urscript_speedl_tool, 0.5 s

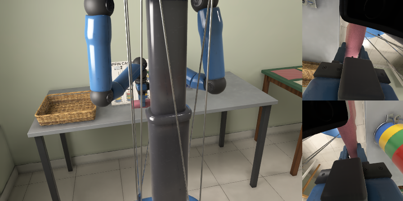R 51 573 1254, 0 100 0, -19 0 98, 28. L -75 573 1227, 0 100 0, 20 0 -98, 42. Base. Camera 715, -2 42 91, 100 4 0

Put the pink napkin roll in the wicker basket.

speedl(in_tool([0.000, 0.000, 0.000, 0.00, 0.00, 0.00]), a=5) # right
rq_move(184) # right
speedl(in_tool([0.000, 0.000, 0.000, 0.00, 0.00, 0.00]), a=5) # left
rq_move(148) # left
set_base([0.000, 0.044, -0.002])
